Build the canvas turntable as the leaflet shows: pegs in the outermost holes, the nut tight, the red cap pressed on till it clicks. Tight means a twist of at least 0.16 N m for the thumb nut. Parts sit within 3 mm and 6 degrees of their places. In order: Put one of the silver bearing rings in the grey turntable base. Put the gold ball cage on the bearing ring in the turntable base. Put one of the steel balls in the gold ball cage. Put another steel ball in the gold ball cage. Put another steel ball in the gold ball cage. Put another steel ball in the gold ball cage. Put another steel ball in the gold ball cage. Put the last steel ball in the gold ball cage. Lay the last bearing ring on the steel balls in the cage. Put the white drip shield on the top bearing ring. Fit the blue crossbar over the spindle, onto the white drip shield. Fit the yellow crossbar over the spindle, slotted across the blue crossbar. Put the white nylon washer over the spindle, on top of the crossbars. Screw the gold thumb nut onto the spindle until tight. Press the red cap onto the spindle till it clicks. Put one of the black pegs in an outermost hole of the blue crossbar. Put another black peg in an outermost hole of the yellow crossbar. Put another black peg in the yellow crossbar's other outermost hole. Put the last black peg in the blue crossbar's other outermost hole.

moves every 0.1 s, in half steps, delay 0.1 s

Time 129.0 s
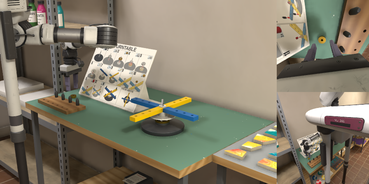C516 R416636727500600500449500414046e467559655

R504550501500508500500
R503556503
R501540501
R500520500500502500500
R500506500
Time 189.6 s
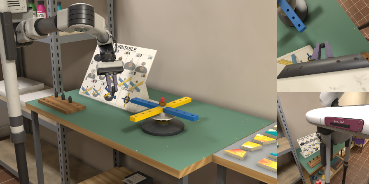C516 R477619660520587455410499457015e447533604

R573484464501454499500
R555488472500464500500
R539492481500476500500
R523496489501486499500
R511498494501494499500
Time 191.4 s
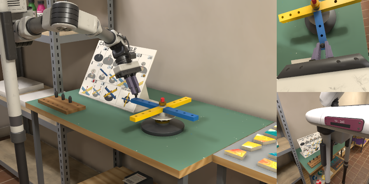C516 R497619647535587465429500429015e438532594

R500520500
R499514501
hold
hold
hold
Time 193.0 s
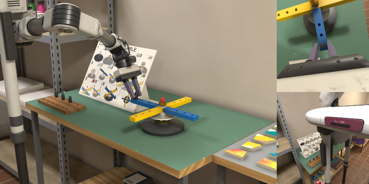C516 R497621647535587465429500429029e439533595

R485454511500502500500
R468474520500506500500
R440496537499512501500
R415510553499516501500e530502530
R397518566500520500500e542508540
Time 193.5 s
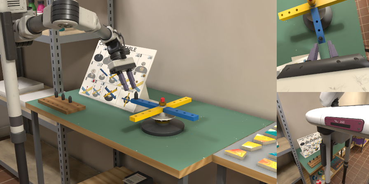C516 R489615652533587463426500433032e438529596

R393520568500522500500e549518550
R390522568500522500500e555528558
R390524568499522501500e560532565
R387524568500522503500
R389524570500522503500e560526597
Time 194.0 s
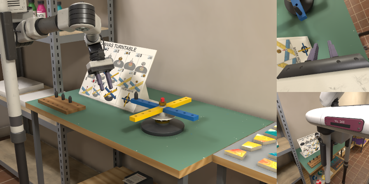C516 R459621671526586457414500449032e454536613

R390526568499522501500e559514617
R392526567500522500500e552516625
R390526568500522500500e544514634
R393526568501522501500e533524634
R404524562500520503500e523534618
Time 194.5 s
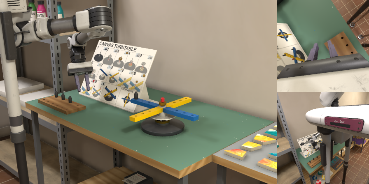C516 R432627688518586453406501466032e465541645

R419520551500518503500
R442514534500514500500
R462510522500508500500
R482506511
hold
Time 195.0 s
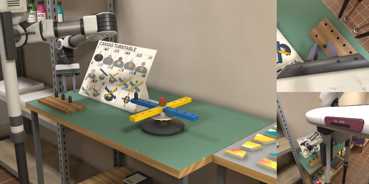C516 R418630696513586451403500475032e467548661

hold
hold
hold
R501516501501502501500
R503534503
R501546501
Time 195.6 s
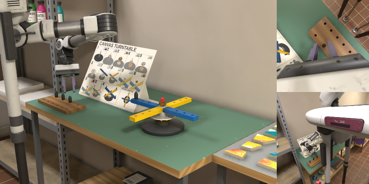C516 R418632696512587451403500476032e467550661

R499544501
R499536501
R500524500
R500512500
hold
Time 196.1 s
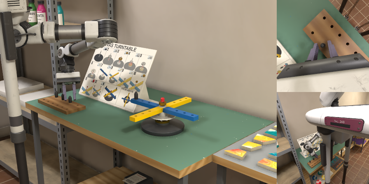C516 R418641696512587451403499476032e467556662

hold
R501500501500500500475
hold
R500500500
hold
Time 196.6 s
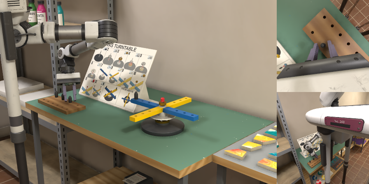C516 R418641696512587451403500476023e467556663

hold
hold
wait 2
R501476499
R505452494500502500500e500460482
R523446472500506500500
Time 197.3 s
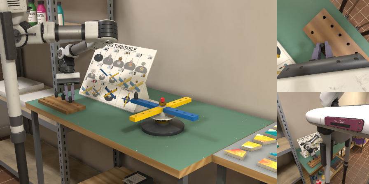C516 R418638696512587452403500476015e467552661

R541458448500510500500
R565468421500514500500
R578472404500516500500
R585472396500516500500e449436347
R586470395499516499500
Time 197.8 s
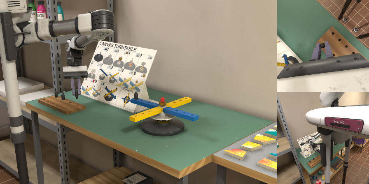C516 R432629679506587451401499486015e461539629

R586472395499518499500
R586474395499518499500
R586478395499516499500
R588478393499516499500e426490409
R588480393499516499500e431502419
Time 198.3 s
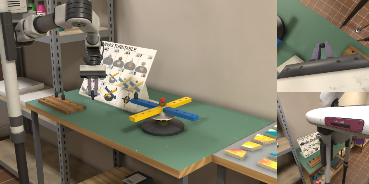C516 R454622653499587450400499501015e443529601

R588482393500516500500e439500437
R588484393499514499500e453490460
R589484395499514499500e463494469
R589486395499514499500e473498479
R588486396500514497500e482500487
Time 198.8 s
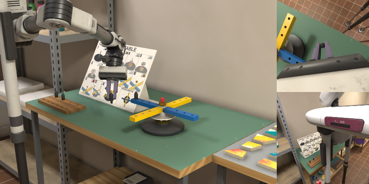C516 R476618626492587451401499515015e431529590

R583488402500512497500
R573488413499512499500
R560492427499510499500
R547494445499508499500
R531500466
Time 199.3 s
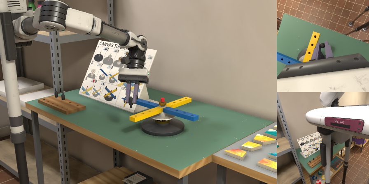C516 R494615604487587452403499525015e430531588

R519504482e509502505
hold
hold
hold
hold
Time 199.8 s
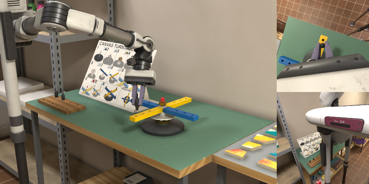C516 R497616601487587452404500526015e431532589

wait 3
R498504487500502500500
R494508476
R493510472
R493510478
R495514488
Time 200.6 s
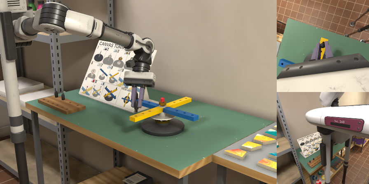C516 R496617597486587452404500527015e430533587

R498520496
R500524500
R500522500
R500514500
hold
